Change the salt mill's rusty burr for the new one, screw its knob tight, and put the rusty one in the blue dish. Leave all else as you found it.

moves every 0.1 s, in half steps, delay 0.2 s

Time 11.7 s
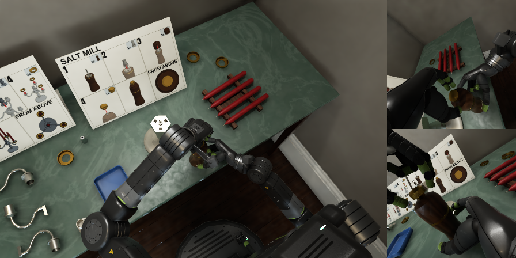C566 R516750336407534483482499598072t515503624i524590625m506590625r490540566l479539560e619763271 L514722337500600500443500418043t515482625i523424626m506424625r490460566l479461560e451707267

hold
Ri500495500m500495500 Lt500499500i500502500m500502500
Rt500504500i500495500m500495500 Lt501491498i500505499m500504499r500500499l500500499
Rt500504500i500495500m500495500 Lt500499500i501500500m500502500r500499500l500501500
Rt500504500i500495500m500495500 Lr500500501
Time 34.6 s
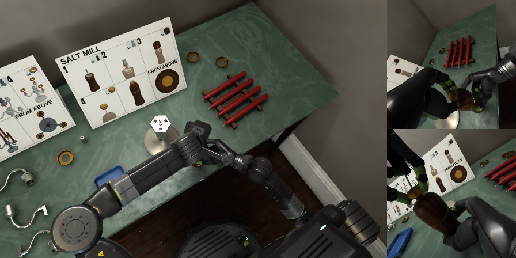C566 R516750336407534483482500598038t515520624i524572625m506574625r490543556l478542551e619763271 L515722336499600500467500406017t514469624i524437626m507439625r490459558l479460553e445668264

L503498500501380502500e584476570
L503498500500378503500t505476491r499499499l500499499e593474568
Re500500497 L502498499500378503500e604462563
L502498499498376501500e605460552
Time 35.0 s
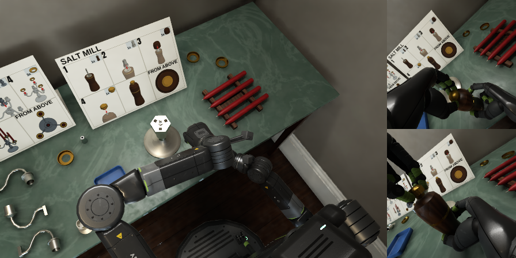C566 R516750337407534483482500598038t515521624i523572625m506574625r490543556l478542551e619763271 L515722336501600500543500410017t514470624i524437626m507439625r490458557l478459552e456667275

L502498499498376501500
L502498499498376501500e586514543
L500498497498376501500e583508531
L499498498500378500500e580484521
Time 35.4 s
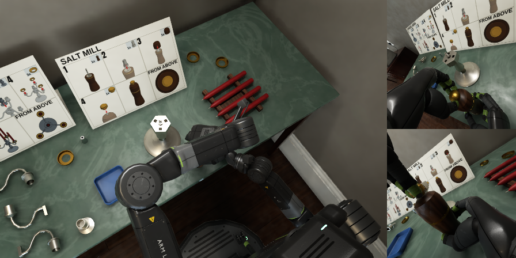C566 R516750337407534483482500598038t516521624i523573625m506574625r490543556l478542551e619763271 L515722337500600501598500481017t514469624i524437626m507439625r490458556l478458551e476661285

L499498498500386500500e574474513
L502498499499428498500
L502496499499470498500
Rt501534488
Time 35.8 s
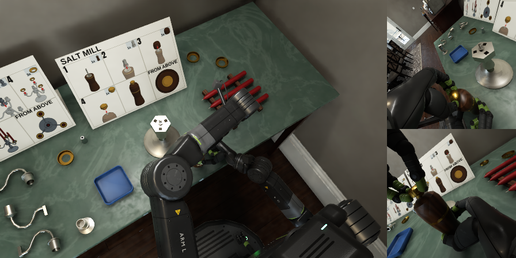C566 R516750337407534483482500598038t516521624i523573625m506574625r490543556l478542551e619763271 L515722337498600501587501549017t514469624i524437626m507439625r490458556l478458551e491660290

Lt505484495i498510496m499507497r500499499
Li498510497
L500498497t502492498i499505499m500503499
Lt499500500i500501500m501500500r500501500
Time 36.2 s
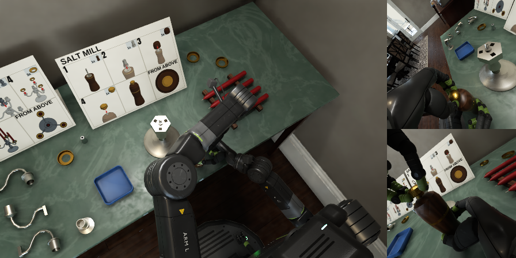C566 R516750337408534483482500598038t516521624i523573625m506574625r490543556l478542551e619763271 L515721337499600500580501560017t514470624i524436626m506439625r490457556l478458551e493660290

L499498496499502498500t499501500i500499500m501499500
Lt499501500i500499500m500498500
L499500496500532500500t500501500i500498500m500498500e481500494
L498500497500576500500t500502500i500497500m500497500e456506490
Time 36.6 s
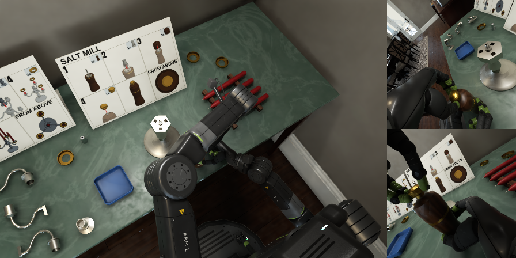C566 R516750337407534483482500598038t516521624i523573625m506574625r490543556l478542551e619763271 L516721336499600499580501560021t514472624i524435626m507437625r490458556l478458551e493660290

L498498497499610498500t501504500i500496500m500494500r500501502l500501501e433506483
L498496497499620498500m499493500r500501506l501503503
L498498497500620500500m499496500r500501505l500502504e422492468
L498498497500622500500m500499500l501502506
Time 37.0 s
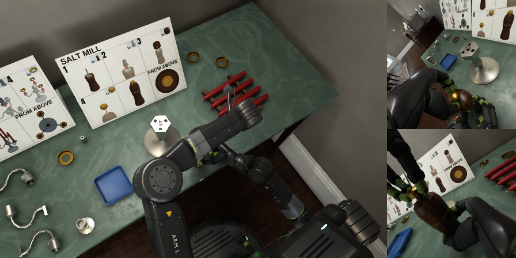C566 R516750337407534483482500598038t515520624i523572625m506574625r490543556l478542551e619763271 L515721336500600499599500512028t514475624i524431626m507432625r490459557l478458551e486661289

L499500498499622498500t500499500m500501500r500500505
L497498500499622498500l501500504
L496498498499622498500r500500504
L496498498499622498500
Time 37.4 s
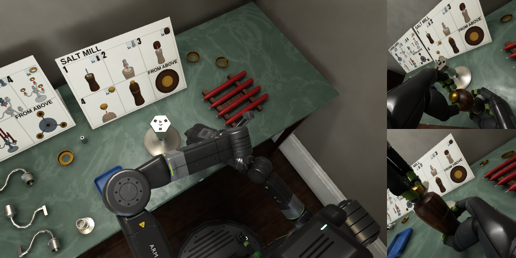C566 R516750337407534483482500598038t515520624i523572625m506574625r490543556l478542551e619763271 L515721336499600499575500434031t515476624i524430626m506430625r490460563l479461558e470659282

L497498500499616498500l500500501
L497500500500610497500e432532441
L498500501500604497500
L498500501500596497500
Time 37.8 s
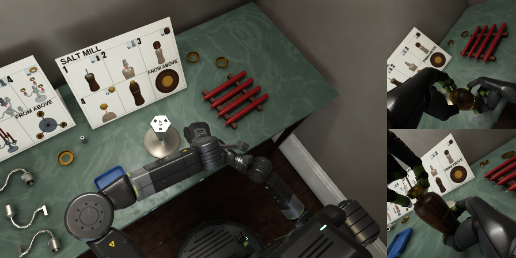C566 R516750337407534483482500598038t515520624i523572625m506574625r490543556l478542551e619763271 L515721336499600499504499400030t515475624i524430626m506430625r490459566l479461559e452663270

L500498503499590498500
L498500501499586498500
L501498502499588498500e505536514
L500500500499590498500
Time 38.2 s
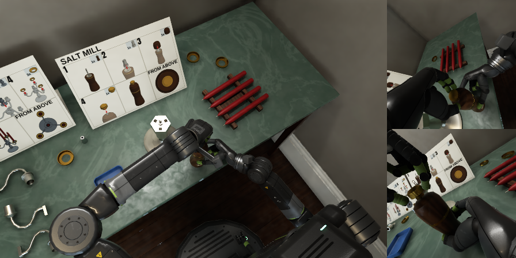C566 R516750337407534483482500598038t515520624i523572625m506574625r490543556l478542551e619763271 L515721336499600500449499414030t515475624i524430626m506431625r490459566l479461560e444670263

L501498502499598498500
L501500502499608498500e549542556
L503498500500618500500
L503498500500622500500
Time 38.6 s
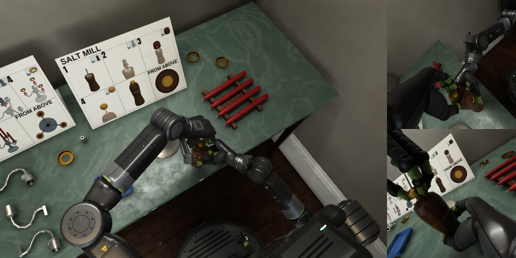C566 R516750337408534483482500598038t515520624i523572625m506574625r490543556l478542551e619763271 L515721337499600499405499468030t515475624i524430626m506431625r490459566l479461560e447678267

L504498499500596500500
L502498499500550500500
hold
L498498497
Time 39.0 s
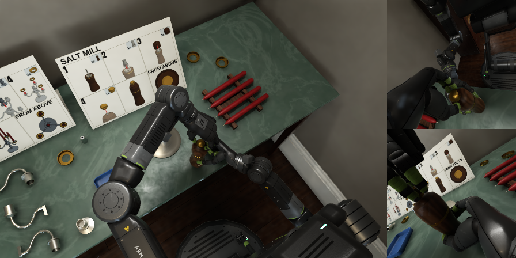C566 R516750337407534483482500598038t515520624i523572625m506574625r490543556l478542551e619763271 L515721337500600500407500537030t515475624i524430626m506431625r490459566l479461560e461682280

L499498498
Lt500497500i500506499m500503500
L500498500498498501500t500496500i500507499m500505500e501492502
Lt500496500i500507500m500505500
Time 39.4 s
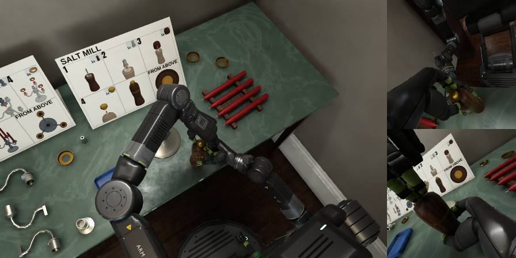C566 R516750337407534483482500598038t515520624i523572625m506574625r490543556l478542551e619763271 L515721337500600500408500539030t515475624i524431626m506431625r490459566l479461560e463682281

L499498498500496500500t500496500i499500500m500505500
Lt500501500i499502500m500502500
L499498498501496502500t501491498i498507498m500504498r500500499l500500499
L499498498501486502500t502484495i498511497m500507497r500500497l501500497
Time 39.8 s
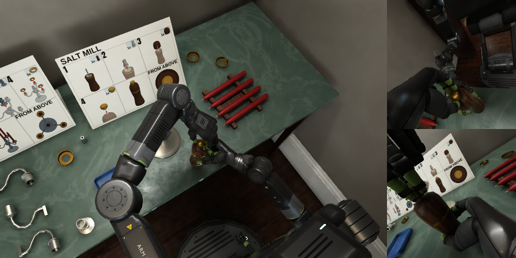C566 R516750337407534483482500598038t515521624i523572625m506574625r490543556l478542551e619763271 L515721337500600499407500537022t515472624i524434626m506436626r490459566l479461560e463681281

L499498498501448502500t502482495m500507497
L498498497502408499500i499511497m500508498r500500497e426494440
L496498495502384499500t503481494i498513496m499509497r500500497l501500498
L498498494503382500500t503477492i498515495m499510496l501500498e431454429
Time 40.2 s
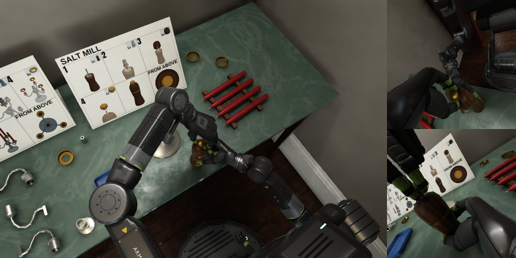C566 R516750337407534483482500598038t515521624i523572625m506574625r490543556l478542551e619763271 L515722337499600499401499516019t514470624i524435626m506437625r490460563l479461557e460682279

L499498496502392499500t503476491m499510495r500500497l500500498e452438441
L500498497502404499500r500500497l500500498
L500498497502410499500t504476491l500500498
L503498498503414500500r500499497l500499498
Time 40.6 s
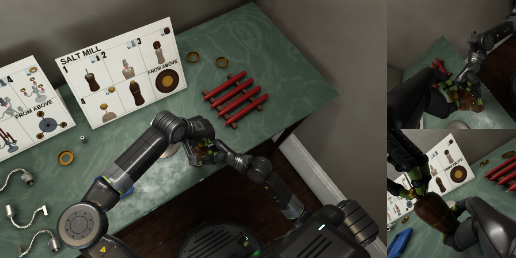C566 R516750337408534483482500598038t515521624i523572625m506574625r490543556l478542551e619763271 L515722337499600499417499444017t514469624i525436625m506438625r490460560l479461555e446674266

L503498498501416502500e511460502
Re502498499 L503498498500412500500e516500518
L502498499500398500500m500510496r500499499l500499499e526520535
L500498500501386502500
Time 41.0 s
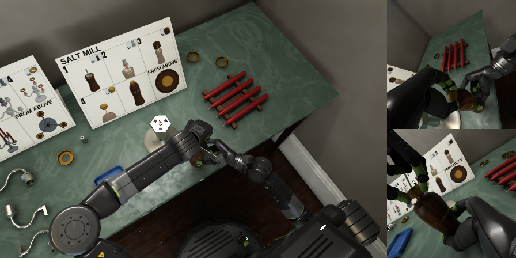C566 R516750336408534483482500598038t515521624i523572625m506574625r490543556l478542551e619763271 L515721336499600500461499408017t514469624i525437625m506438624r490459557l479460552e446663263

L501496502501380502500
L504496502501378502500r499499499l500499499e588474569
L503496500501376502500e603468568
L500498500500376503500
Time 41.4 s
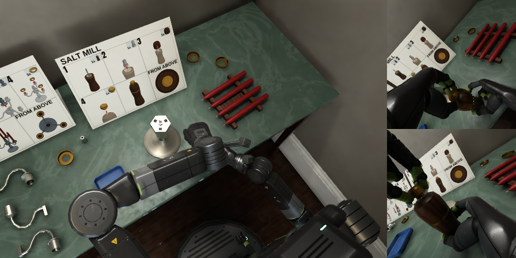C566 R516750337408534483482500598038t515521624i523573625m506574625r490543556l478542551e619763271 L515721336500600500535500406017t514469624i525437625m506438625r490458557l478459552e454664272

L500496500500376503500e599498556
L500498500498376501500
L500498500500376500500e581522542
L499498498500376500500e581504529
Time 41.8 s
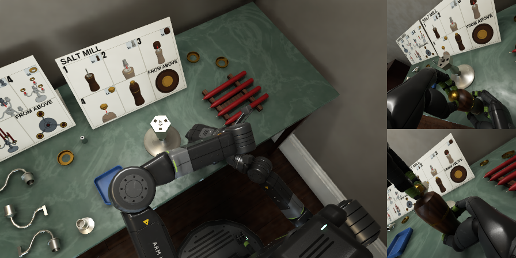C566 R516750337407534483482500598038t516521624i523573625m506574625r490543556l478542551e619763271 L516721337499600501593501463017t513469624i525437625m506438625r490458556l478458551e472661283

L499498498498378501500e583478518
Rt501534489i499481495m499483494 L499496498500390500500t506477492i497514495r500499500e574472513
L502496499500432500500
L500496497500472497500
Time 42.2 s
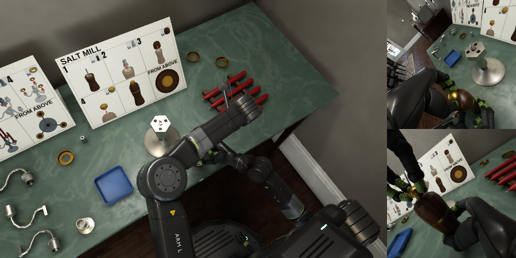C566 R516750337408534483482500598038t515521624i523573625m506574625r490543556l478542551e619763271 L515721337499600500594501534017t513469624i525437625m506438625r490458556l478458551e488661290

hold
hold
Lt505479493i497513496m500509497
L500498497500502500500t502490497i498506498m500504498
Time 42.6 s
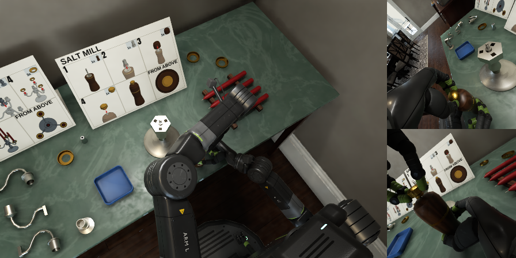C566 R516750337408534483482500598038t515520624i524573625m506574625r490543556l478542551e619763271 L516721337499600500579501561017t514469624i525437625m506438625r490457556l478458551e493660290

Lt499500500i500499500m500499500
L499498496500510500500t500501500
L498498497499548498500t500501500i500499500m500498500e472506496
L498498497499590498500t500502500i500498500m500498500e447508489
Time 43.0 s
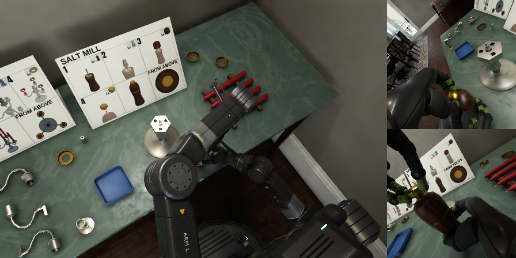C566 R516750337407534483482500598038t515520624i524572625m506574625r490543556l478542551e619763271 L516721337499600500580501560020t514471624i525435626m506437625r490457556l478458551e493660290

L498498497499618498500t500503500i500496500m500496500e429504481
L498498497500622500500t500504500i500496500m500495500r500502503l500502504e425494473
L498496497500622500500i499498500m500497500r500501503l500501503
L498500497500620500500r500502506l501502506
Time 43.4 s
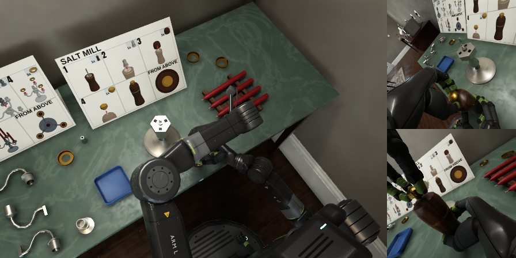C566 R516750337407534483482500598038t515520624i524572625m506574625r490543556l478542551e619763271 L516721336500600500600500503026t514474624i525432626m506433625r490457556l478458551e484661288

L498498497499622498500t501500500m501500500l501500503
L498498497499620498500l500500503
L496498498499620498500r500500502l500500502
L497500500500620500500r500500502
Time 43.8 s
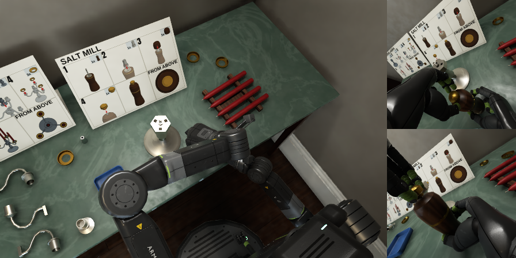C566 R516750337407534483482500598038t515520624i524572625m506574625r490543556l478542551e619763271 L515721336499600500577500436030t514476624i524431626m506431625r490459562l478460556e468659280

L497500500500616500500r500500502
L498500501499608498500r500500502l501500501
L498500501499600498500
L498500501498592497500
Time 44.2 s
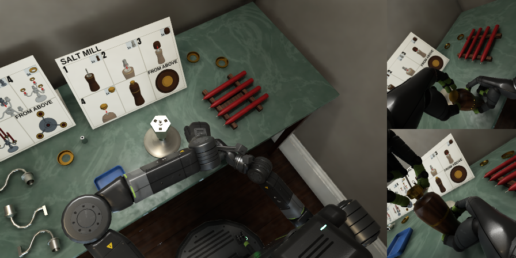C566 R516750337407534483482500598038t515520624i524572625m506574625r490543556l478542551e619763271 L515721336498600500496500400030t515476624i524431626m507431625r490459564l478460558e451663269

L498498501498588497500l500501501
L500498503498586497500e494540502
L500500503499588498500e507536517
L501500502499592498500
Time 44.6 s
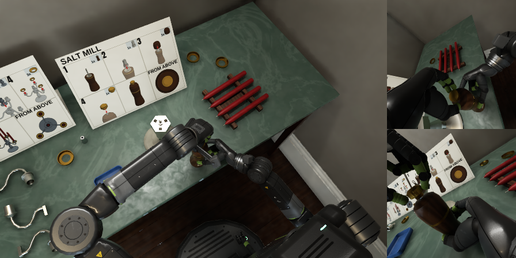C566 R516750337408534483482500598038t515520624i524572625m506574625r490543556l478542551e619763271 L515721336499600499438499422030t515476624i524431626m507431625r490459565l479461559e444670263

L501498502500602500500
L500498500500612500500e557536560
L503498500500618500500
L503498500499614498500
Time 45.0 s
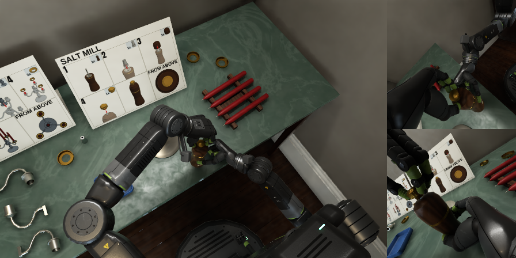C566 R516750337408534483482500598038t515520624i524572625m506574625r490543556l478542551e619763271 L515721337499600500403499475030t515476624i524431626m507431625r490459565l478461560e448679269

L503500498499578498500
L500498497500534500500
hold
hold
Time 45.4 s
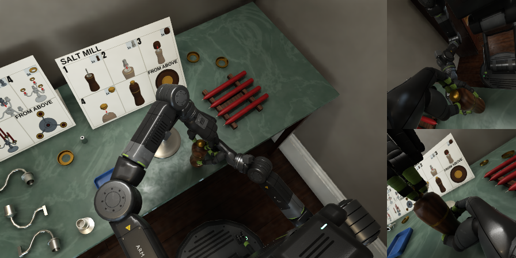C566 R516750337407534483482500598038t515520624i524572625m506574625r490543556l478542551e619763271 L516721337501600500406501535030t515476624i524431626m507431625r490459565l478461560e462682281

hold
L500500500500498503500t500495500i500506500m500505500
hold
Li500506500m500505500e499492498
